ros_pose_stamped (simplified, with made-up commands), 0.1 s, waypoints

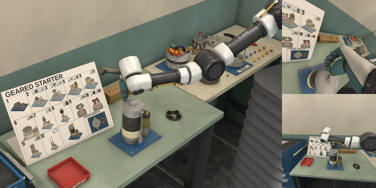R 552 -399 207, 0 0 -100, -46 -89 0, 2, tips 15 37 124, 24 55 126, 7 54 125, -10 41 59, -21 40 54. Base. Camera 1197 760 1107, -44 -71 -56, -86 50 5
pose: {position: {x: 0.5520, y: -0.3995, z: 0.2069}, orientation: {x: 0.971, y: -0.237, z: -0.002, w: 0.001}}
gripper: {position: 0.0023}
thumb: {thumb_x: 0.0152, thumb_y: 0.0372, thumb_z: 0.1243}
index: {index_x: 0.0243, index_y: 0.0552, index_z: 0.1257}
middle: {middle_x: 0.0066, middle_y: 0.0537, middle_z: 0.1252}
ring: {ring_x: -0.0096, ring_y: 0.0413, ring_z: 0.0593}
little: {little_x: -0.0211, little_y: 0.0405, little_z: 0.0538}
base: {forward: 0.0000, left: 0.0000, turn_left: 0.000}

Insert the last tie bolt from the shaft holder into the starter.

pose: {position: {x: 0.5517, y: -0.3992, z: 0.2072}, orientation: {x: 0.972, y: -0.235, z: -0.001, w: 0.001}}
gripper: {position: 0.0002}
thumb: {thumb_x: 0.0152, thumb_y: 0.0392, thumb_z: 0.1238}
index: {index_x: 0.0238, index_y: 0.0532, index_z: 0.1252}
middle: {middle_x: 0.0066, middle_y: 0.0522, middle_z: 0.1247}
ring: {ring_x: -0.0098, ring_y: 0.0414, ring_z: 0.0594}
little: {little_x: -0.0214, little_y: 0.0406, little_z: 0.0547}
base: {forward: -0.0002, left: 0.0000, turn_left: -0.001}
